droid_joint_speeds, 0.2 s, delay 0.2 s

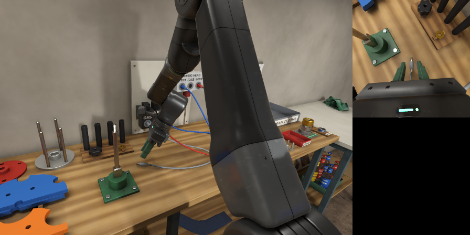R joints 2 45 84 37 48 -97, 587 27 945, 16 44 -88, 94 -34 0, 30. Torso joints 520. Camera -17 212 1360, 82 -42 -39, -43 -90 7

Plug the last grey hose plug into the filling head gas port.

[0.01, 0.17, 0.02, 0.13, -0.18, -0.10, 0.72, 0.000]
